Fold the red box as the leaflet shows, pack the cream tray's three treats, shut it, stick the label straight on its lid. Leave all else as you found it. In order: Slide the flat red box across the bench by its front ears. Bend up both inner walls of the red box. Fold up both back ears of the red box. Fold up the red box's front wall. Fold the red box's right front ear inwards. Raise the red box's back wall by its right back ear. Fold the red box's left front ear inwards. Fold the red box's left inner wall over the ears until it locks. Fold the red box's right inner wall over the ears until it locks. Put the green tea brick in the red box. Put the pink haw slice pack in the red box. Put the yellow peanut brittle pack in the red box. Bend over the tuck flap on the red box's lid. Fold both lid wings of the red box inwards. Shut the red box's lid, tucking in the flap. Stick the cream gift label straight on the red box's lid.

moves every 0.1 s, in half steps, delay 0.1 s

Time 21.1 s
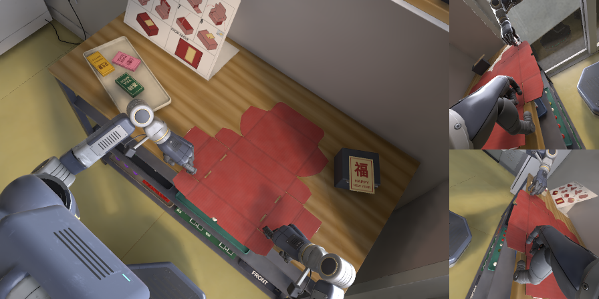C563 R557765305492599508436488576026t518520605i515580610m506544574r490540566l479539559e554734214 L484765367509599494414511550026t518481606i516423608m506456574r490460566l479461559e398739346

R589490521495500494500t500506499i501492497m500500497r500500497 L507492591505500506500e531452558
R582490519496500493500t499494501i499504500m500500503r500500502l500500502 L506492584505500506500
R549494511i499507501l500500502 L502494551
R515498503 L500496516503498500500
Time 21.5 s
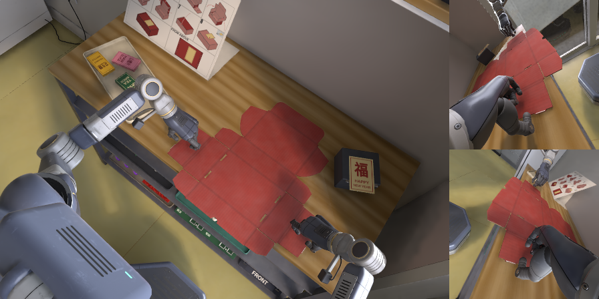C563 R577764310496600503436495576016t517526605i517570606m506544571r490540563l479539557e564724223 L486764387504600497414505551026t516482606i516424607m506456574r490460566l479461559e404729359

Rl500500501 L497498500
hold
Rt500499500
hold
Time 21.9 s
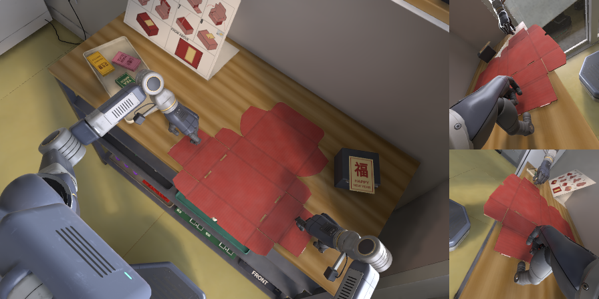C563 R579763311497600503436495576026t516519606i516576607m506544574r490540566l479539559e565724224 L486763389504600498414505550026t516482606i516424607m506456574r490460566l479461559e405728360

R497502500 L499502498
hold
hold
R499500498
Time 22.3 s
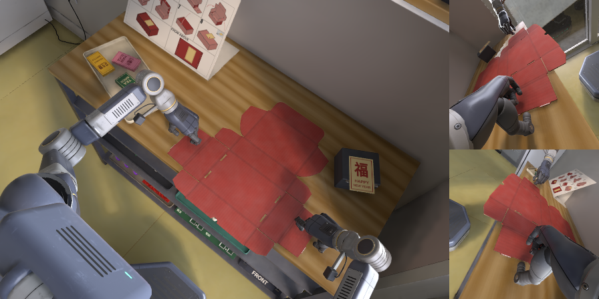C563 R579764311497600503436495576027t516518606i516576607m506544574r490540566l479539559e565724225 L486764389504600498414505550026t516482606i516424607m506456574r490460566l479461559e405728360

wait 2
R501518504500498500500 L502518496
R500534513e502502517 L505534493500498500500
R490526519 L514526488
R482506518 L521506482
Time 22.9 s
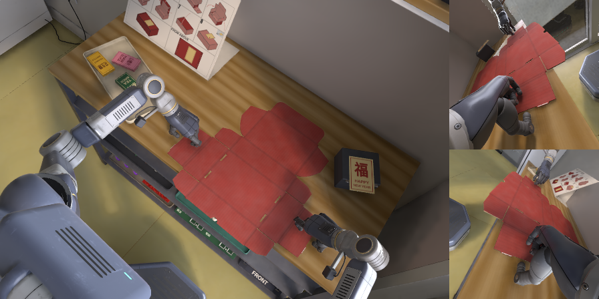C563 R579768312496600503435495576027t516518606i516575606m506544574r490540566l479539559e565724226 L486767389504600498413505549026t516482606i516424607m506456574r490460566l479461559e405730359

R482492513 L517490483
R488474508i499502502 L512474490i499498502
R485458510i500501501 L514458488i500499501
R479450513t501504498 L516450481t501497499e503480516
